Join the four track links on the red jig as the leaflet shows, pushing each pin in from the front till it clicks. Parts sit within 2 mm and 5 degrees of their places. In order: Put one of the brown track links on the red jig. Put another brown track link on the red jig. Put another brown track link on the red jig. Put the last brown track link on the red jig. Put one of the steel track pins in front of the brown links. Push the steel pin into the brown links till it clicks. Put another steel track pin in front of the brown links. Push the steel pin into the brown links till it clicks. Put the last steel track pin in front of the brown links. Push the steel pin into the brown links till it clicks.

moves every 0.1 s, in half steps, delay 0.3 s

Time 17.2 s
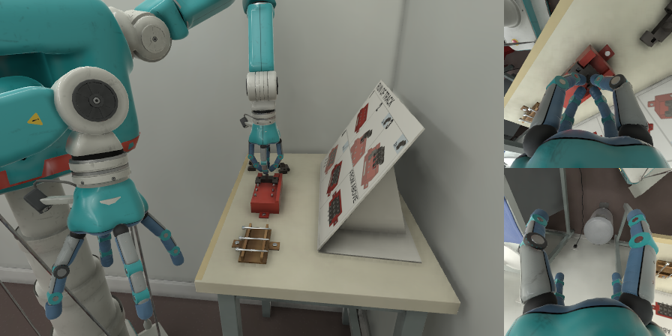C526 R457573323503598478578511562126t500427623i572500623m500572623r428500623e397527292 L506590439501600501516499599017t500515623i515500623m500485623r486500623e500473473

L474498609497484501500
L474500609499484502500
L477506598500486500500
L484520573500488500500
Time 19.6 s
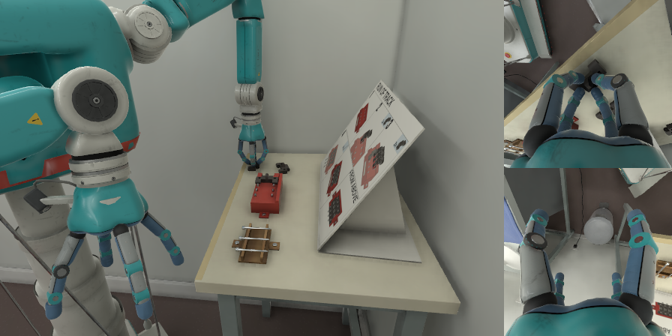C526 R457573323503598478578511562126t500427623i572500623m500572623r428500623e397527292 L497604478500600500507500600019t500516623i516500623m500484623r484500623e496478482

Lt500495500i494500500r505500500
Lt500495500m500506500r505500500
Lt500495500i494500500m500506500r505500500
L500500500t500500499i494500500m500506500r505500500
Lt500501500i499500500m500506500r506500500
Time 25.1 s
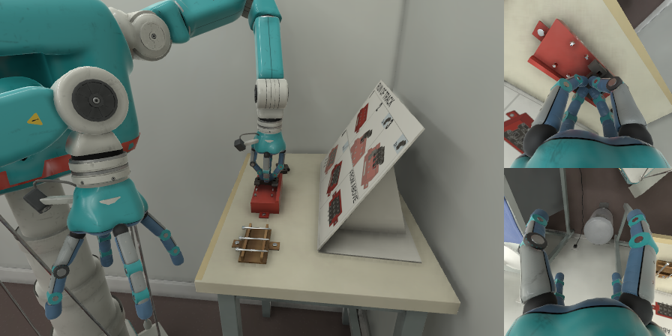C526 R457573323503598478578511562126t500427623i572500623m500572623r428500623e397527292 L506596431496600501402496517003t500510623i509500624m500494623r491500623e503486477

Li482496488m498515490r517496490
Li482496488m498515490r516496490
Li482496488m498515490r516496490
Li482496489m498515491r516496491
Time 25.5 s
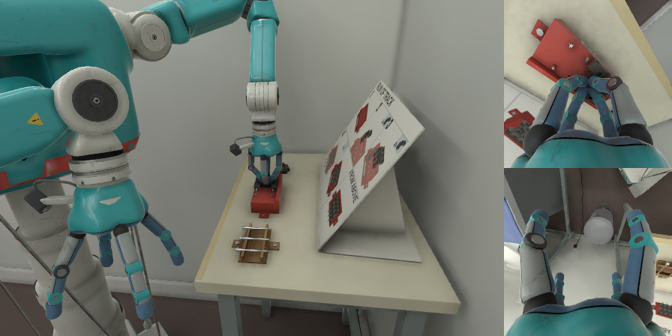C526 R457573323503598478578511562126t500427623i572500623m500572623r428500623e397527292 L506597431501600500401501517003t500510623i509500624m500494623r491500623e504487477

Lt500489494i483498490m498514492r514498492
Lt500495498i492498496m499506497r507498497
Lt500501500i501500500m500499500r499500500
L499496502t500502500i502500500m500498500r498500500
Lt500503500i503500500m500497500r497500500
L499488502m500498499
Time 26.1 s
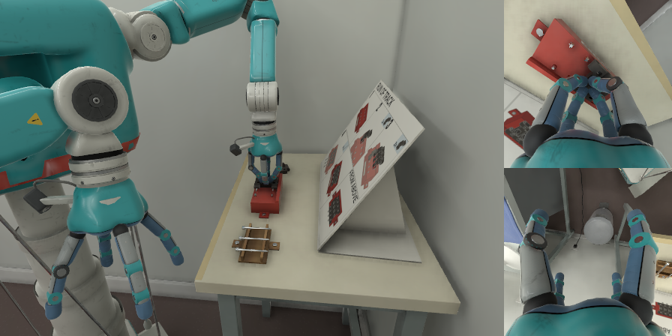C526 R457573323503598478578511562126t500427623i572500623m500572623r428500623e397527292 L506597431501600500401501517004t500511623i510500624m500493623r490500623e504487477

L499476502t500501500i500500499m500499500
L500468506500504500500t500503500i504500500m500493500r495500500
L504464514500512500500i504500500
L512472538500536500500i504500500
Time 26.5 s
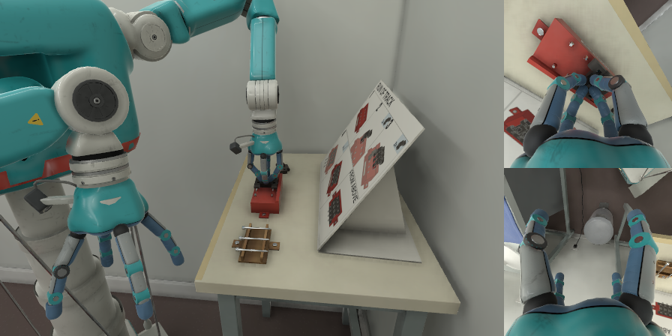C526 R457573323503598478578511562126t500427623i572500623m500572623r428500623e397527292 L506594431501600500401501517009t500513623i513500624m500491623r488500623e503484477

L521486564500560500500
L525496576500568500500
L527498575500564500500
L524498572500560500500
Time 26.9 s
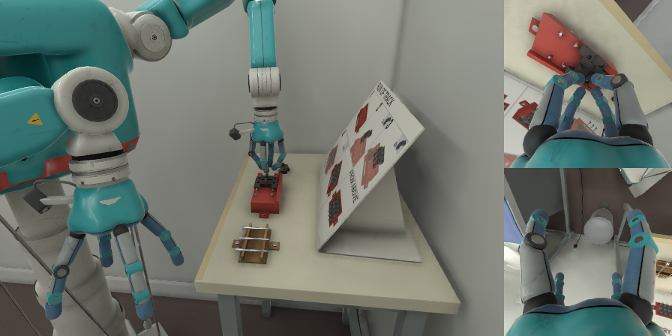C526 R457573323503598478578511562126t500427623i572500623m500572623r428500623e397527292 L509589439501600500409501542018t500516623i516500623m500484623r484500623e499472473

L523500569502560501500
L524500567502560501500e492500512
L524500565500560500500e484508528
L521508558500556500500e490516530
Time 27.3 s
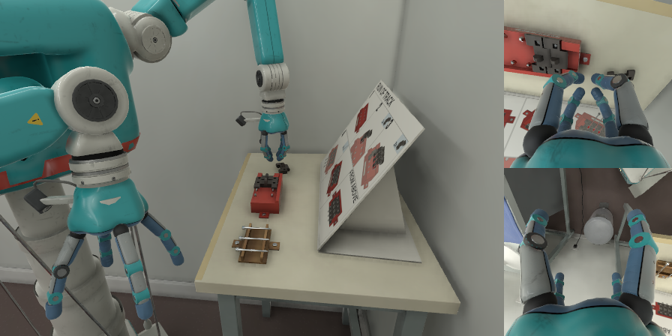C526 R457573323503598478578511562126t500427623i572500623m500572623r428500623e397527292 L515589455501600500437500578019t500516623i516500623m500484623r484500623e497467471

L514524547500546500500
L511532531500532500500
L506530515
L501518504
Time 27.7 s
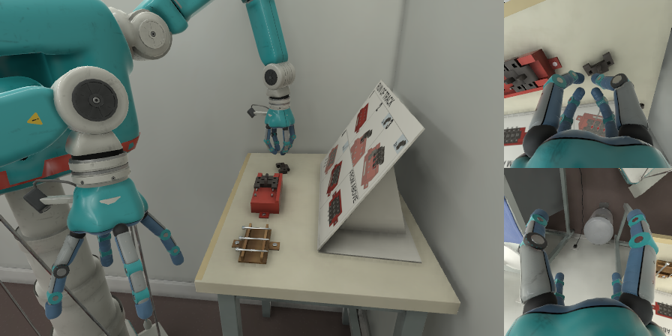C526 R457573323503598478578511562126t500427623i572500623m500572623r428500623e397527292 L519592467501600500473500596019t500516623i516500623m500484623r484500623e496470477

L497506501
hold
hold
L500498500
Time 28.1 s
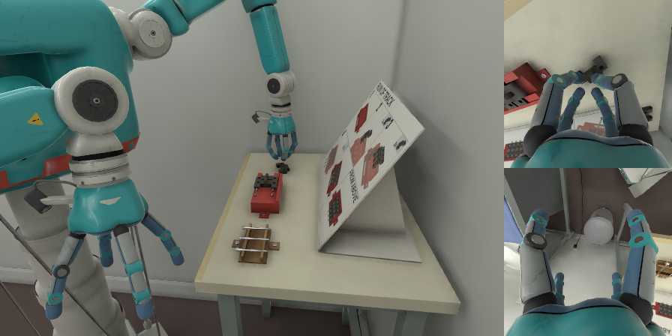C526 R457573323503598478578511562126t500427623i572500623m500572623r428500623e397527292 L520597469500600500479500598019t500516623i516500623m500484623r484500623e498474477

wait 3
L505510504500514500500
L510522508500526500500
L506528506500520500500
L501526503
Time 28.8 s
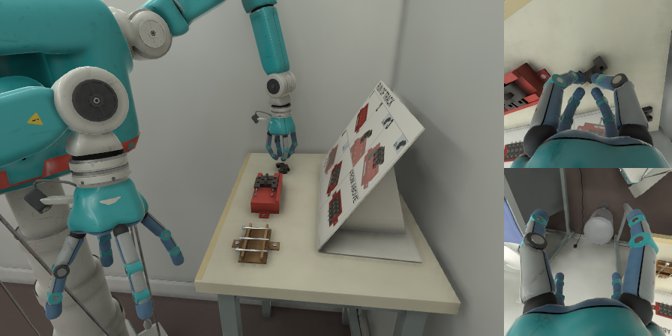C526 R457573323503598478578511562126t500427623i572500623m500572623r428500623e397527292 L520597469501600500480500598019t500516623i516500623m500484623r484500623e498475478

L499516502500500500500
L499508502
hold
hold
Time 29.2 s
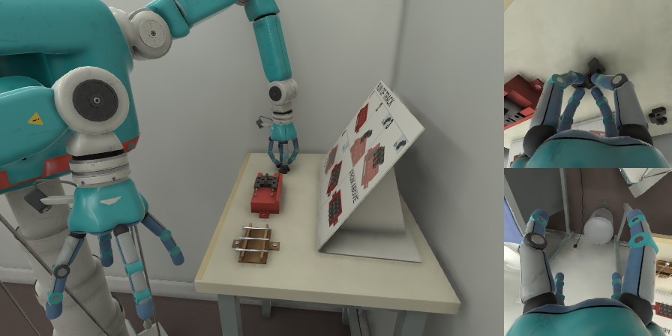C526 R457573323503598478578511562126t500427623i572500623m500572623r428500623e397527292 L521603470500600500492500600019t500516623i516500623m500484623r484500623e500481479

L500498500t500496500i495500500m500504500r504500500
Lt500495500i494500500m500505500r505500500
Lt500495500m500505500r505500500
Lt500495500i494500500m500505500r505500500
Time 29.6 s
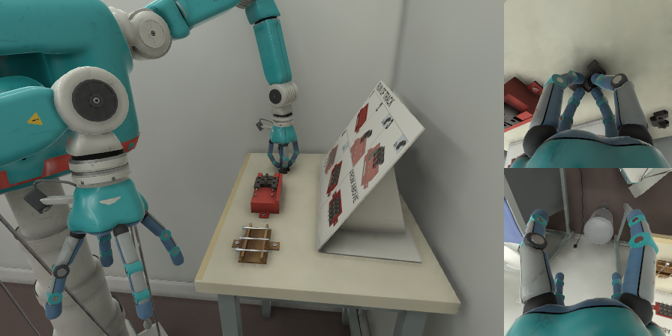C526 R457573323503598478578511562126t500427623i572500623m500572623r428500623e397527292 L521604470500600500491500600018t500515623i516500624m500484623r484500623e500481479

Lt500495500i494500500m500505500r505500500
Lt500495500i497500499m500505500r505500500
Lt500500499i499500499r501500500
Lt500495497i490500495m500507496r507500496
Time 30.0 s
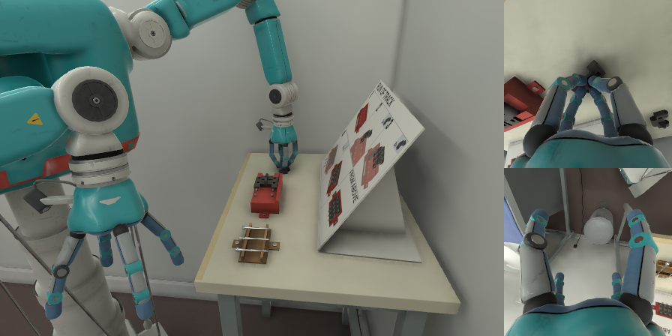C526 R457573323503598478578511562126t500427623i572500623m500572623r428500623e397527292 L521604470500600500491500600006t500509624i511500625m500490624r489500624e500481479

Lt500491494i484500491m500513492r513500492
Lt500489494i482500490m500514491r515500491
Lt500491495i486500492m500511493r512500493
hold
hold
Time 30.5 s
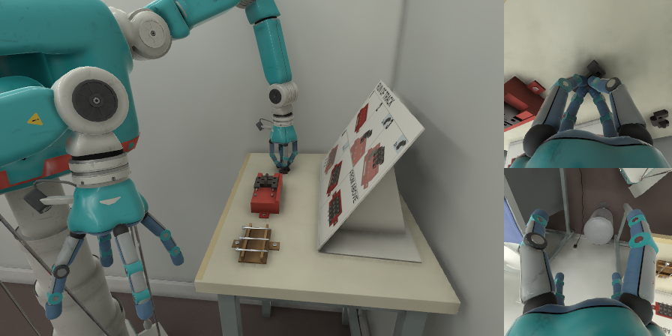C526 R457573323503598478578511562126t500427623i572500623m500572623r428500623e397527292 L521604470500600500491500600003t500508623i509500624m500492623r491500623e500481479

L500484500
L498466499500498500500
L495444490499490502500
L490432473501478503500
L481444449503458505500
L475464430502440507500
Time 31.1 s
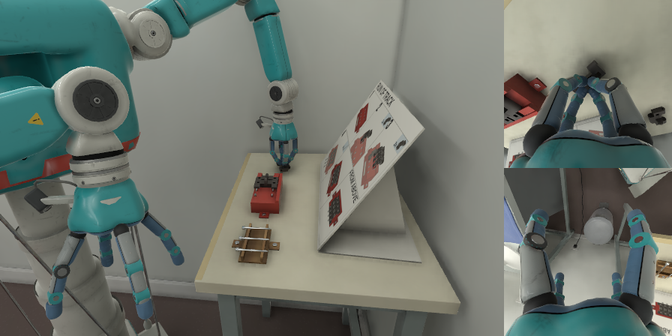C526 R457573323503598478578511562126t500427623i572500623m500572623r428500623e397527292 L521599470500600500490500599003t500508623i509500624m500492623r490500623e498475478

L472482421504432508500e508494482
L470492414504430506500t500490494i484501491m500514492r515501491
L466498408506426506500t500489493i482501489m500515490r517501490
L467498404506424506500i482501489r517501490
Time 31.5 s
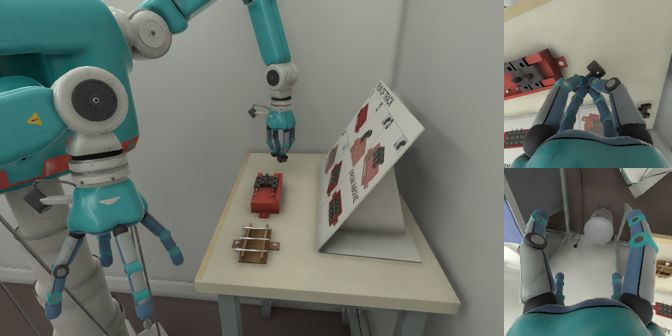C526 R457573323503598478578511562126t500427623i572500623m500572623r428500623e397527292 L517589457496600501456498590003t500508623i509500624m500492623r490500623e497469474

L470498408508424507500i482501489m500516490
L472496414509428505500i482501489m500515491r517501490
L478502433507442504500t500489494i482501489r517501490
L485508457503460503500
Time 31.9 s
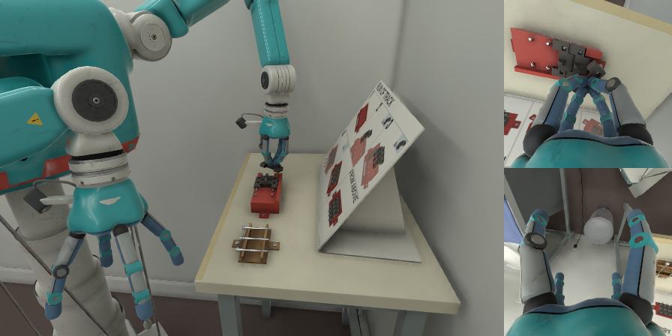C526 R457573323503598478578511562126t500427623i572500623m500572623r428500623e397527292 L510589437491600502416491553003t500508623i509500624m500492623r491500623e501478475

L493512478502478501500t500491495i485501492m500512493r513501492
L496514494t500492496i487501493m500511494r512501493
L498508499i487501493r512501493
L499502502i487501493r512501494
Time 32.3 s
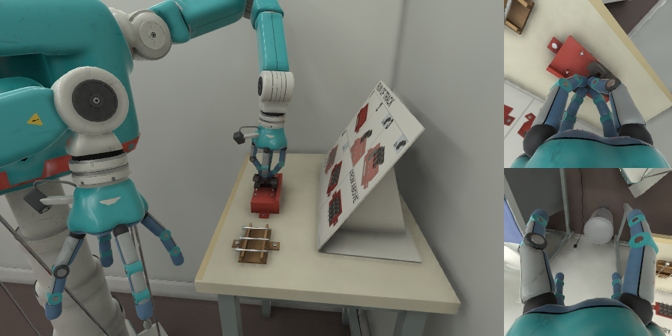C526 R457573323503598478578511562126t500427623i572500623m500572623r428500623e397527292 L506591424487599502402487517003t500508623i509500624m500492623r491500623e505490476

Li487501493r512501494
hold
hold
hold
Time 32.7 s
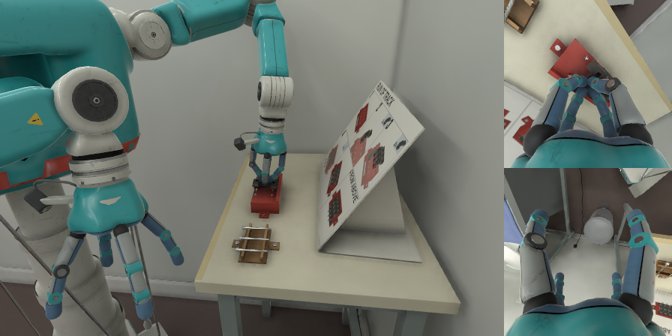C526 R457573323503598478578511562126t500427623i572500623m500572623r428500623e397527292 L505592424487599503402487516003t500508623i509500624m500492623r490500623e505492477

Li487501493m500511494r512501493
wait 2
L499502504501500503500i487501493r512501493
L498504506501502503500i487501493r512501493
L499506504i487501493r512501493
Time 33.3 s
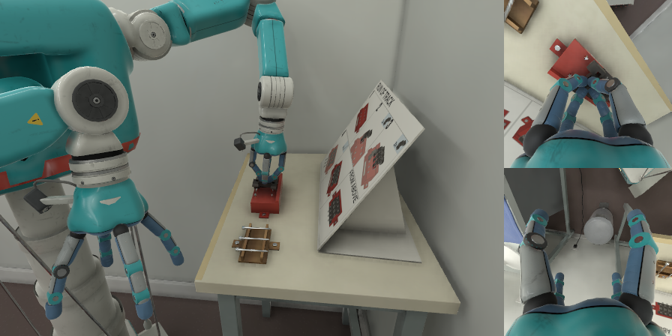C526 R457573323503598478578511562126t500427623i572500623m500572623r428500623e397527292 L505593424487599503402487516003t500508623i509500624m500491623r491500623e505492477

L499504502i487501493r512501493
L500502500i487501493r512501493
L502500501i487501493r512501493
L504498501i487501493r512501493
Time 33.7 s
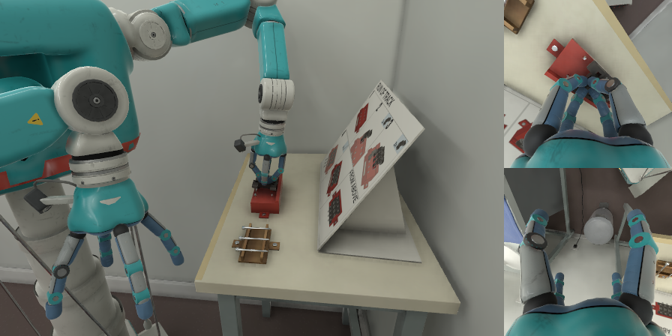C526 R457573323503598478578511562126t500427623i572500623m500572623r428500623e397527292 L505594424486599503403485517003t500508623i509500624m500491623r491500623e506493477

L502498501499500496500i487502493r512501493
L497502501499500489500i487502493r512502493
L495504503499500485500i487502493r512502493
L495506503497500484500i487502493r512502493
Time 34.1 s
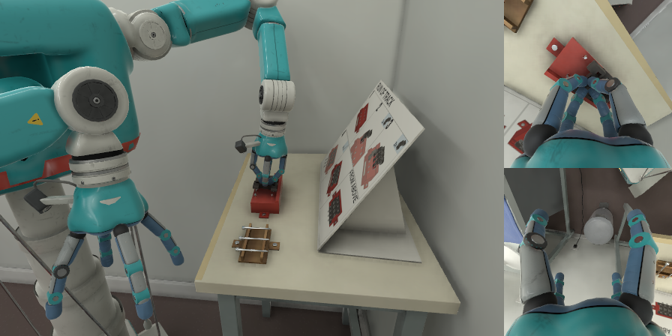C526 R457573323503598478578511562126t500427623i572500623m500572623r428500623e397527292 L506594424487599503402487517003t500508623i509500624m500491623r490500623e506493477

L494508500496500486500i487502493r512502494
L496506501499500491500i487502493r512502493
L497504501i487502493r512502494
Li487502493r512502493
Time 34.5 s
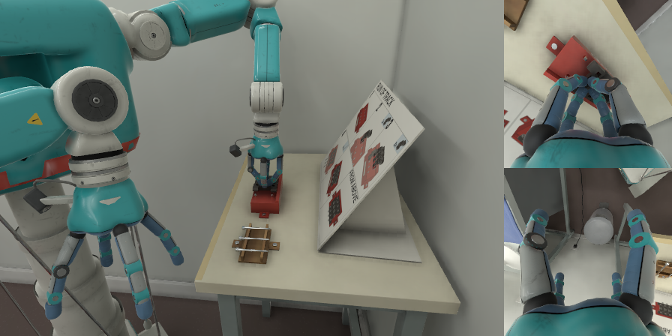C526 R457573323503598478578511562126t500427623i572500623m500572623r428500623e397527292 L505596424498600502401498517003t500508623i509500624m500492623r490500623e505494477

L500500500i487502493r512502493
Li487502493r512502493
Li487502493r512502494
Lt500493496i489501494m500509495r510501495
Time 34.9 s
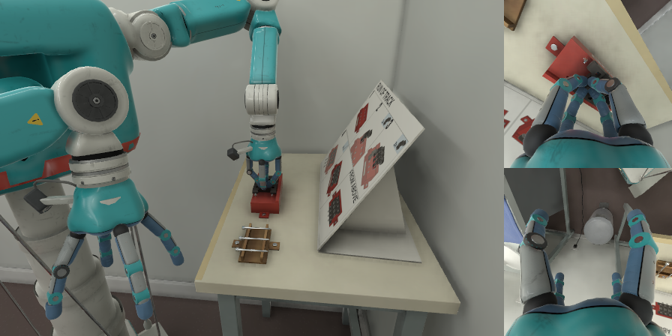C526 R457573323503598478578511562126t500427623i572500623m500572623r428500623e397527292 L505597424499600502401499517003t500508623i509500624m500492623r491500623e505495477

L499498502t500498499i496501499m500503499r503501499
L499496502t500501500i501500500m500499500r499500500
Lt500502500i502500500m500498500r498500500
L500494500t500503499i503500499m500497499r497500499
L499484502t500503500m500497500r497500500
L499472502t500503500i503500500m500497500r496500500
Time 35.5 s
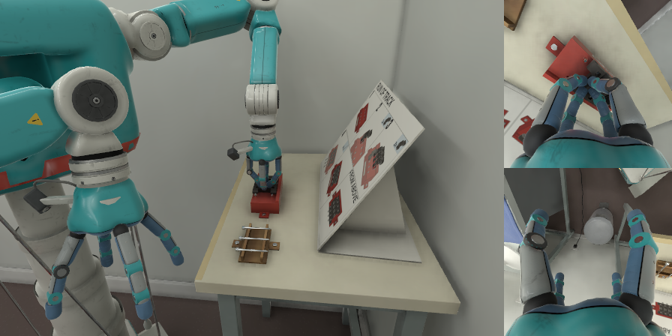C526 R457573323503598478578511562126t500427623i572500623m500572623r428500623e397527292 L505597424499600502401499517006t500510624i511500624m500490623r489500623e505494477

L501464509498502499500t500504500i505500500m500495500r496500500
L506464519498506499500t500504500i504500500m500496500r497500500
L516478546500512500500
L527492575500516500500
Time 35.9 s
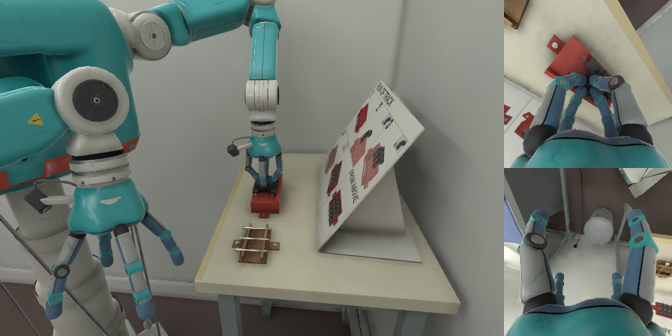C526 R457573323503598478578511562126t500427623i572500623m500572623r428500623e397527292 L505593425499600502402499517012t500513623i513500624m500487623r486500623e504488477

L538498599499520502500
L542498612499524502500
L545496610498524499500i499500500
L544498606498522499500
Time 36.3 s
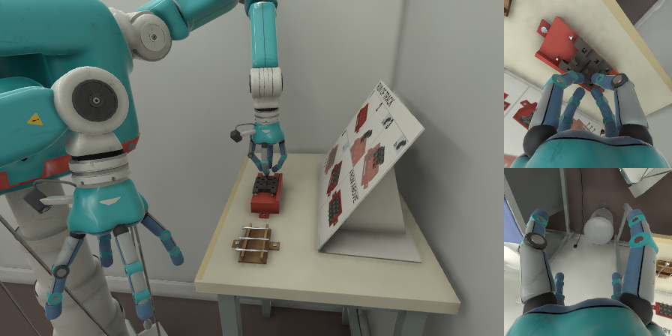C526 R457573323503598478578511562126t500427623i572500623m500572623r428500623e397527292 L509589437499600501404499527019t500516623i517500624m500484623r484500623e499472474

L546498602500522500500
L547498598500522500500
L556498597498524499500
L570498593498526499500
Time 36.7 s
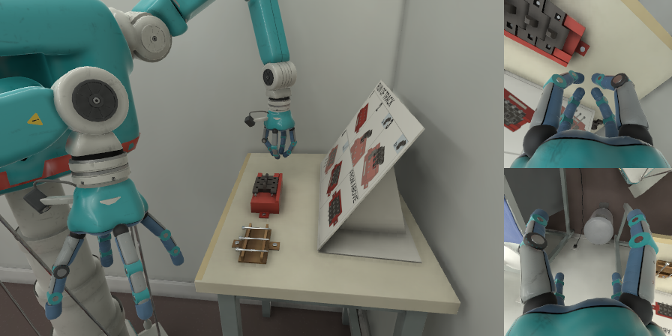C526 R457573323503598478578511562126t500427623i572500623m500572623r428500623e397527292 L519589461499600501409499542019t500516623i516500624m500484623r484500623e496468474

L588498578498526499500
L605498552500524500500
L614498524501522498500
L613498502501516498500
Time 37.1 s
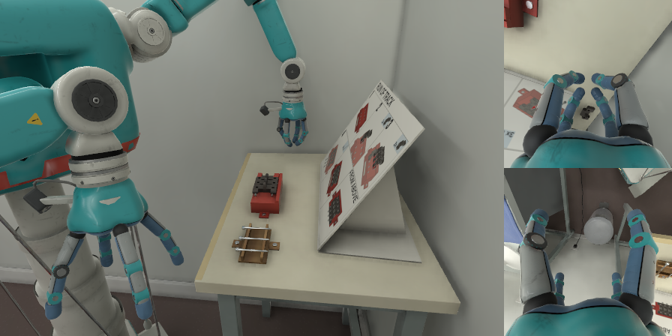C526 R457573323503598478578511562126t500427623i572500623m500572623r428500623e397527292 L534589482500600500418499558019t500516623i516500624m500484623r484500623e496475479

L595500494501510498500
L563506494
L535510495
L515512499
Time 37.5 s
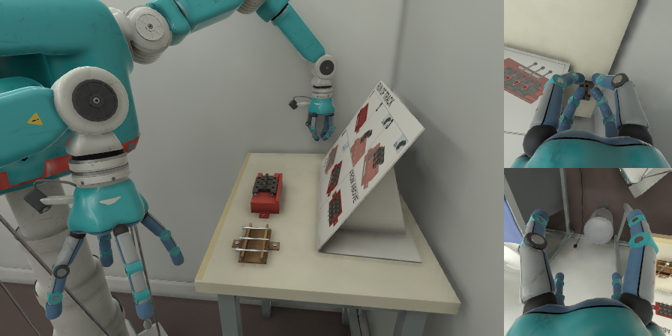C526 R457573323503598478578511562126t500427623i572500623m500572623r428500623e397527292 L558589486499600500427500569019t500516623i516500624m500484623r484500623e504490477

L504508501
L499502502
hold
hold
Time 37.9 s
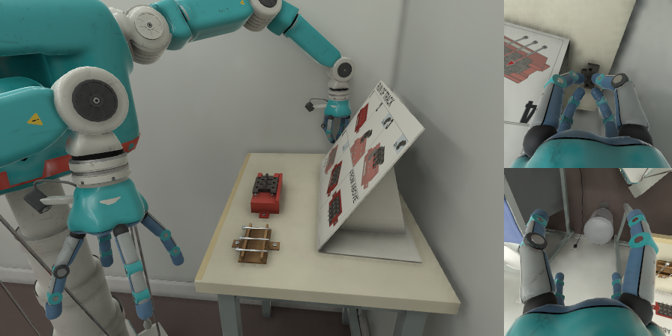C526 R457573323503598478578511562126t500427623i572500623m500572623r428500623e397527292 L565592485500600500428500569019t500516623i516500624m500484623r484500623e507495476

hold
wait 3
L508504503
L515512505500498500500
L519522506499490502500
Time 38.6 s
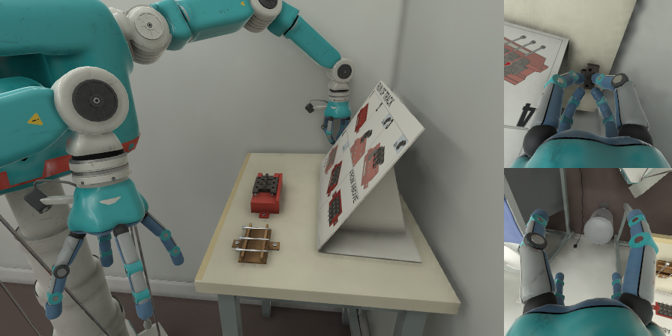C526 R457573323503598478578511562126t500427623i572500623m500572623r428500623e397527292 L564592485500600500428500569019t500516623i516500624m500484623r484500623e507495476

L521526505500482500500
L518526502500474500500
L513524500500468500500
L504522499500464500500
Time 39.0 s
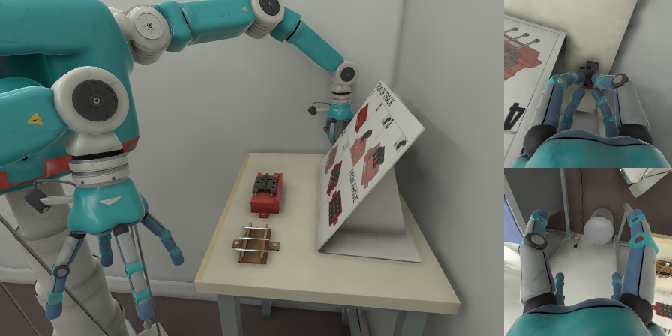C526 R457573323503598478578511562126t500427623i572500623m500572623r428500623e397527292 L568596486499600500424499566019t500516623i516500624m500484623r484500623e509503474

L501518498500464500500
L501514498500464500500
L501512498500464500500
L500508500500464500500
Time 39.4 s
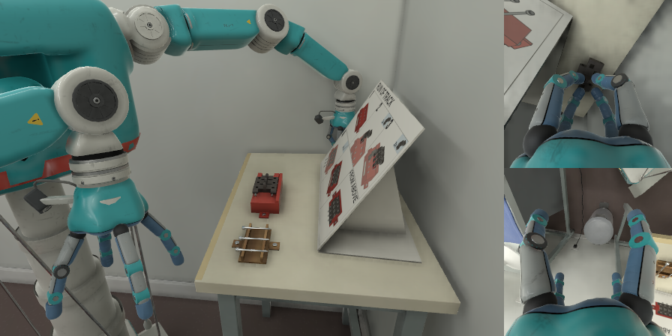C526 R457573323503598478578511562126t500427623i572500623m500572623r428500623e397527292 L570601486500600500411500545019t500516623i516500624m500484623r484500623e511509471

L498504499500468500500
L498500499500482500500
hold
hold
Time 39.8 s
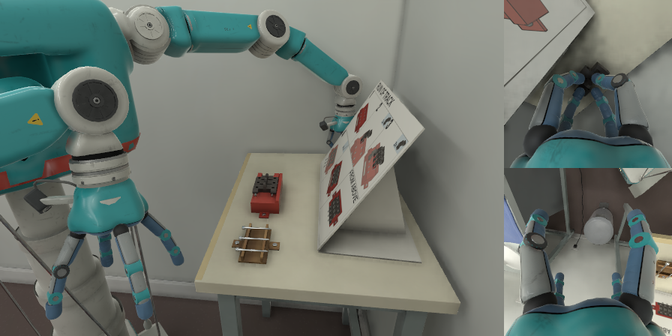C526 R457573323503598478578511562126t500427623i572500623m500572623r428500623e397527292 L570604486500600500402500520019t500516623i516500624m500484623r484500623e511511471

Lt500496500i495500500m500504500r504500500
Lt500495500i494500500
Lt500495500m500505500r505500500
Lt500495500i494500499m500505500r505500500
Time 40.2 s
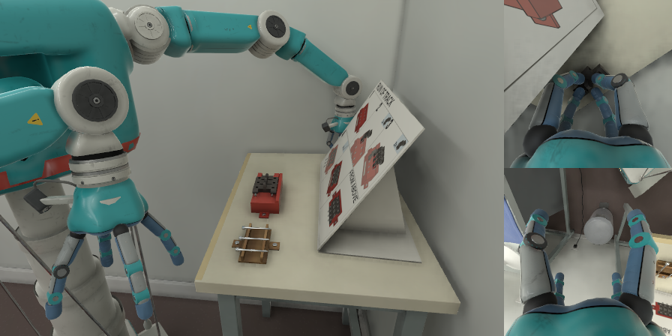C526 R457573323503598478578511562126t500427623i572500623m500572623r428500623e397527292 L570604485500600500401500515018t500516623i515500624m500484623r484500623e511511471

Lt500495500i493500499m500505500r500500499
Lt500495500m500505500r499500500
Lt500500499i499500500m500505500
Lt500497498i496500498m500503498r503500499
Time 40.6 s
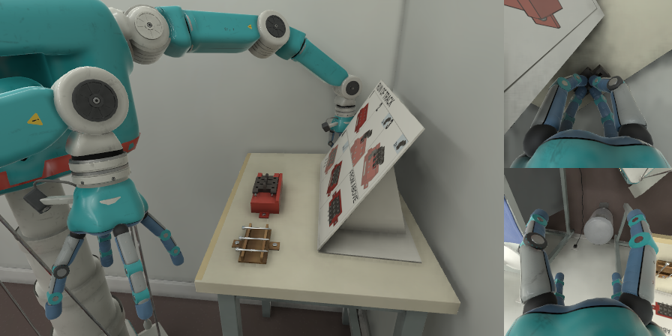C526 R457573323503598478578511562126t500427623i572500623m500572623r428500623e397527292 L570604485500600500401500515007t500510624i510500624m500490623r488500624e511511471

Lt500493496i490500494m500509494r510500495
Lt500488494i483500490m500514491r516500492
Lt500487493i482500489m500516490r516500491
Lt500491496i487500493m500511494r511500495
Li488500493
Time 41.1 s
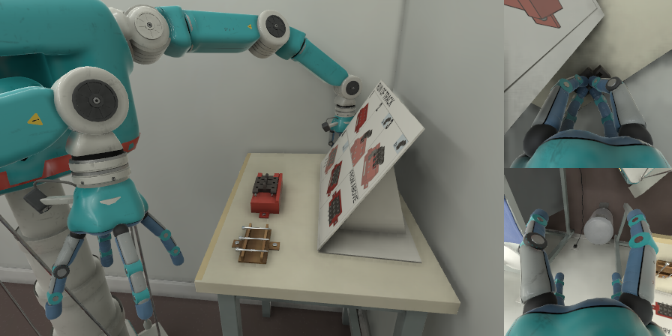C526 R457573323503598478578511562126t500427623i572500623m500572623r428500623e397527292 L570604485500600500401500515004t500509623i508500623m500492623r489500623e511511471

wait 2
L499494502500508500500
L499488502500518500500
L498480506501532498500
L494474506501544498500
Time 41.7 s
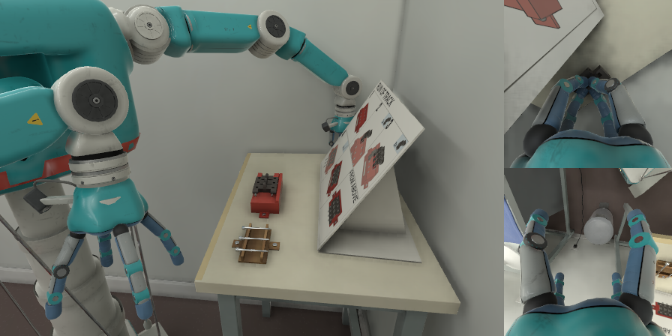C526 R457573323503598478578511562126t500427623i572500623m500572623r428500623e397527292 L570604485500600500401500517003t500508624i508500623m500492623r489500623e511511471

L487466506498550499500
L477462505498552499500
L459460507500552500500
L440460509500546500500
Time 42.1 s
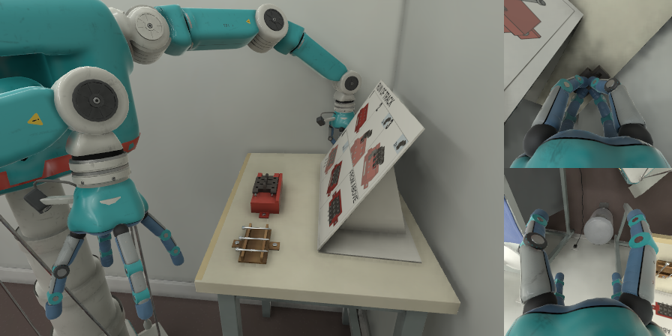C526 R457573323503598478578511562126t500427623i572500623m500572623r428500623e397527292 L569599486500600500411500546003t500508624i508500623m500492623r489500623e509506473

L423466508500534500500
L411476501500524500500
L399484487499530502500
L390488469501542504500
